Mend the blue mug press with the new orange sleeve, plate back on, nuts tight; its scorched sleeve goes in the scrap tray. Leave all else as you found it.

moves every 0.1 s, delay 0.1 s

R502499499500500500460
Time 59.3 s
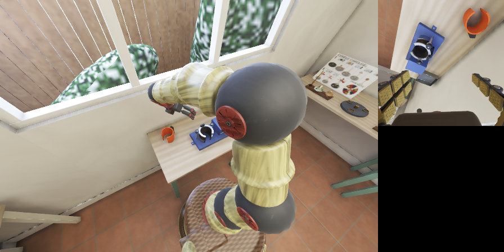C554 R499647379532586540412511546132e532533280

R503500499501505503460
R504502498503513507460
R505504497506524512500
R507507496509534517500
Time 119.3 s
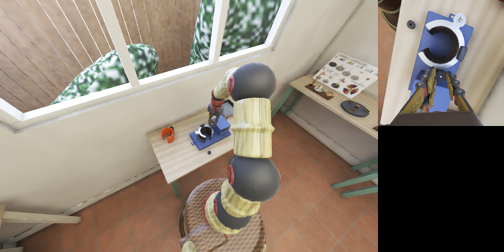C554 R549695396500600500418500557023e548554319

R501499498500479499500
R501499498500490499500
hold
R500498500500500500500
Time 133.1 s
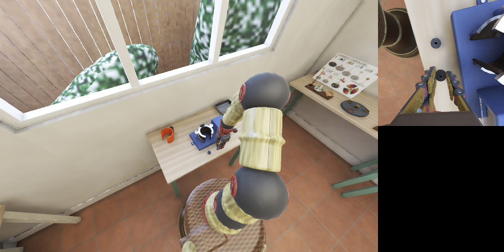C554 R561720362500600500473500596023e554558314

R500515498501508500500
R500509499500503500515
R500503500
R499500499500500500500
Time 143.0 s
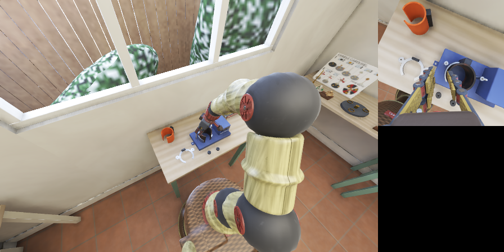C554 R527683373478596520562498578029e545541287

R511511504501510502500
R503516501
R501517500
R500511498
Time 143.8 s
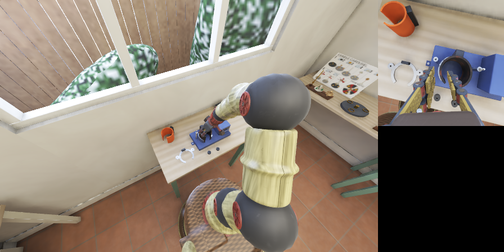C554 R532691375478595523572500570029e547544292

R500499499
hold
R499499498
hold
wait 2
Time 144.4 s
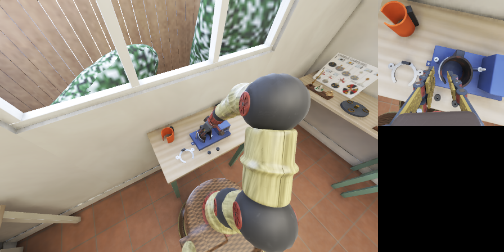C554 R532691375478595523572500570029e547544292

R500506499
R500513499
R500519499
R500520500
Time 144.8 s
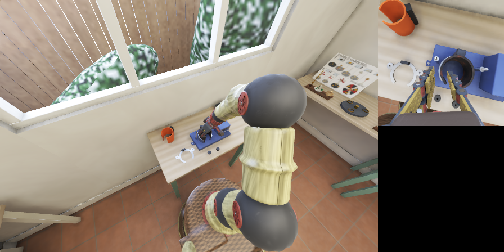C554 R532695375478595523572500570029e547547295

R499519500
R498515501
R498512501
R498510501
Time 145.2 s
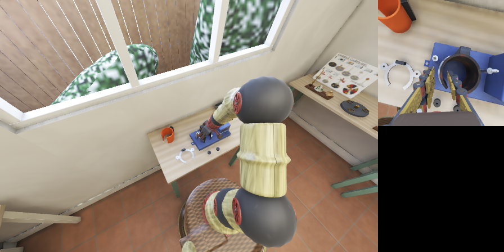C554 R531702375478595523572500570029e547551299

R498505500
hold
hold
R501499499500500500471
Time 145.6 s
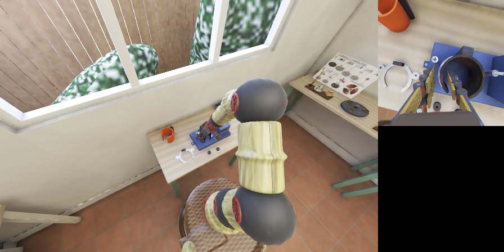C554 R530705376478595523572500570029e546553301

hold
hold
R500499499
hold
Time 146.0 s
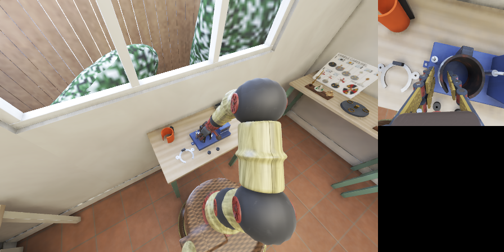C554 R530705376478595523572500570028e546553301

hold
hold
hold
hold
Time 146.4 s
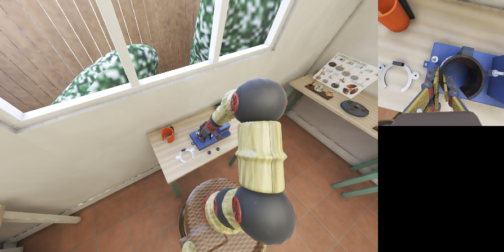C554 R530705376478595523572500570007e546553301

hold
hold
hold
hold
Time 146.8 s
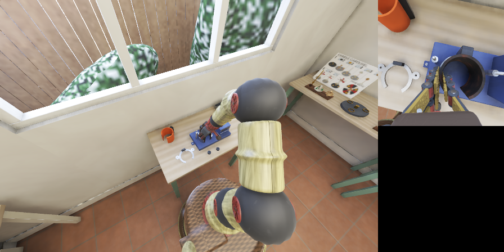C554 R530705376478595522572500570006e546553301

hold
R500490499e499498493
R500481499
R501474499
R501471499
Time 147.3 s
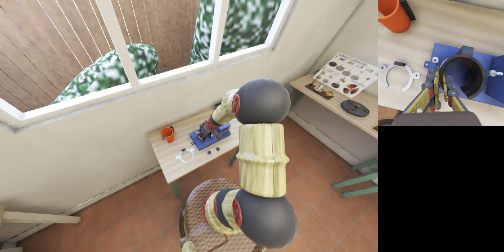C554 R530701376478595523572500570006e546551298

R500470499
R500468500
R500460499
R501452500
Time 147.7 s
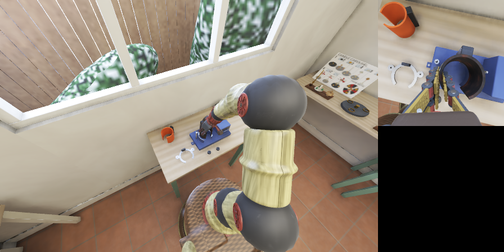C554 R530689376478595523572500570006e546545291

R502453502
R505461506500502500500
R511474517500506500500
R517484528500511500500
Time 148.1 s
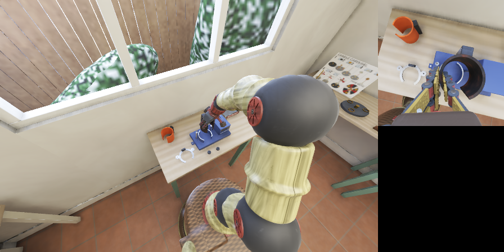C554 R532670378479595523573500568006e547538282

R524494538500515500500
R528498545500517500500
R531499548500517500500
R532498549501517500500
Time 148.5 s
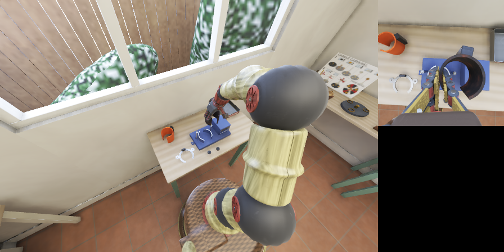C554 R542669395484595525586502551006e549541295

R531498549501517499500
R531499548501517499500
R530499549502516499500
R531499549502516500500
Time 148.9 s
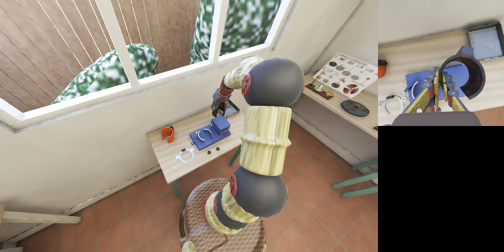C554 R553669413490596527595502531006e551545307

R530498549502516500500
R530498549502515500500
R530500548502515499500
R529503547502515499500
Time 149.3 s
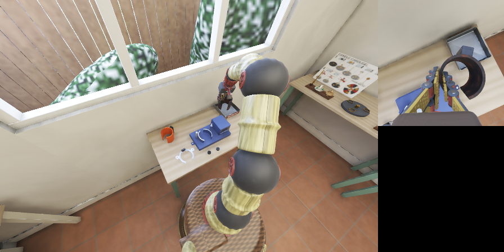C554 R567670437496596529600502506006e557556326

R527512544502515499500
R524523538502514500500
R519535530503513500500
R514542523503512500500
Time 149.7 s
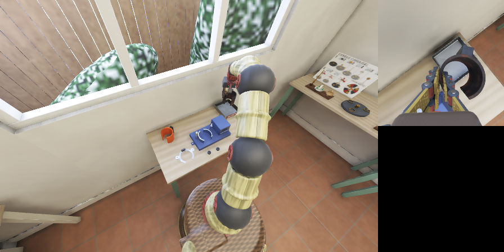C554 R578678454502595530599502485006e561570340

R508540515502509499500
R504534508502506499500
R501525503
R500519499
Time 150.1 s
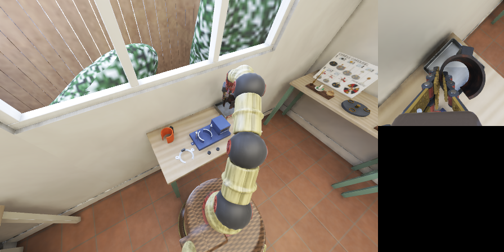C554 R582693460506595531596502474006e561578346

R499509498
R499502498500500500500
hold
hold
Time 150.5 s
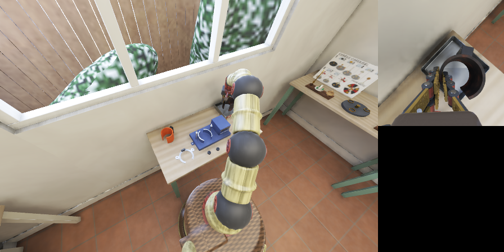C554 R582699461506595531596503473006e562581348

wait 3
R499497498
hold
hold
R499497499
hold
R499503499500499499500
R498513499500498500500
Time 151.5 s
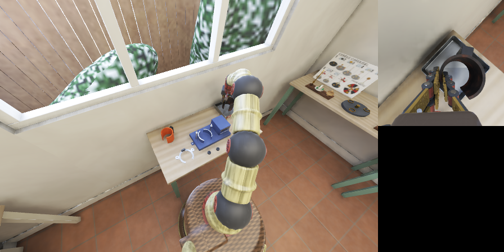C554 R582699461506595531596503473006e562582348

R498520500500497500500
R499520501501497500500
R499515500501498500500
R499510499
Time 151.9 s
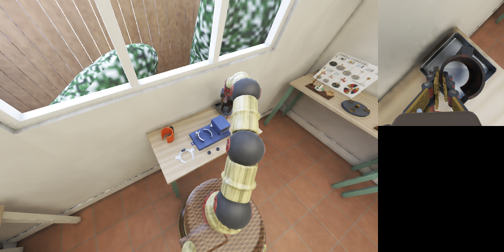C554 R581707461505595531597503477006e562586350

R499504498500499500524
R499501498
hold
R500498499
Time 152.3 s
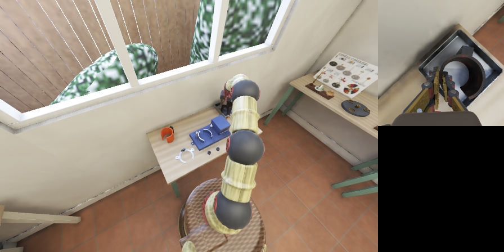C554 R581711461504595531598503478006e563588351

hold
hold
hold
hold
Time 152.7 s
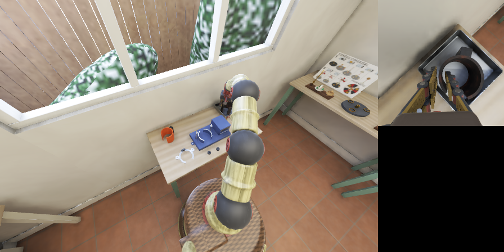C554 R581711462504595531598503478027e563588351

hold
hold
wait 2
R499489495
R498478492500500500506
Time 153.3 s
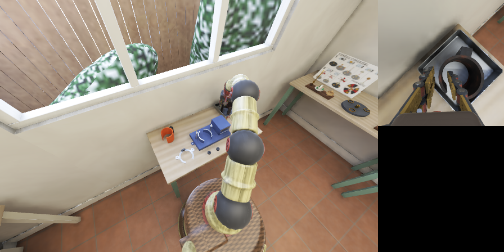C554 R581710461504595531598503478030e563587351

R497463489500501500500
R495455487500502500500
R492451488500503500500
R487454489499504500500
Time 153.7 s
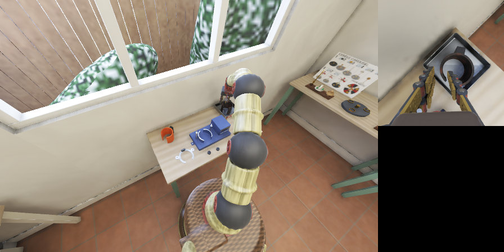C554 R580696457505595532597503476030e561579346

R477463486498505500500
R468474481498504500500
R458486475499503500500
R452493472499502500500
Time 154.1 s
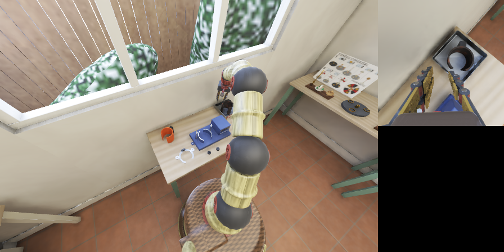C554 R569682451506595530595503470036e556568338

R448497469
R448498470
R448499469499500500500
R449499470
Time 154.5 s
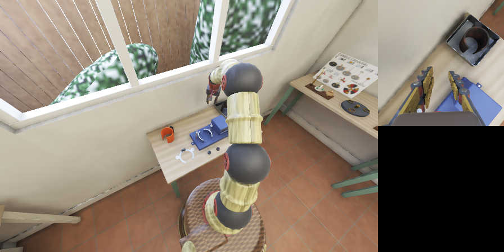C554 R548682439507595529595502469036e546560330

R449498470
R448498470
R448499469498500500500
R448499469498499500500
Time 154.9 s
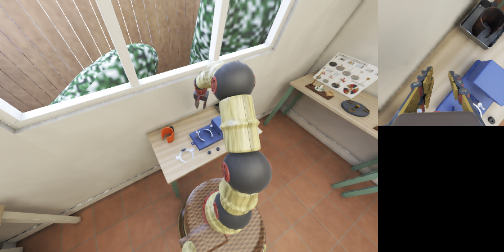C554 R524682425508596528595501469036e535554321

R449498470
R449499470500498501500
R449499469500498500500
R449499470500498500500
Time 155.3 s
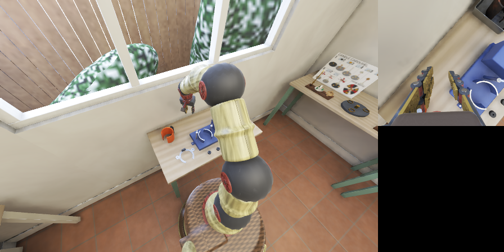C554 R503682412508595528596500471036e527552314

R449498470500498500500
R449499470500498501500
R450499470500498501500
R450499470500497500500
